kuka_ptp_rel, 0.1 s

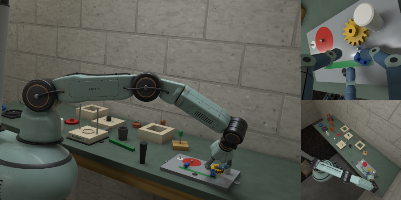R joints 64 72 43 -136 -77 -120, 398 -529 71, 48 39 -79, -61 -50 -61, 36, tips 0 -26 147, 22 13 146, -22 13 147. Torso joints 289. Base. Camera -798 -892 606, 84 49 -23, 51 -86 7

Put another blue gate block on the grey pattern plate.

PTP_REL {A1 0.01, A2 0.26, A3 -0.50, A4 -0.02, A5 -0.27, A6 0.01}
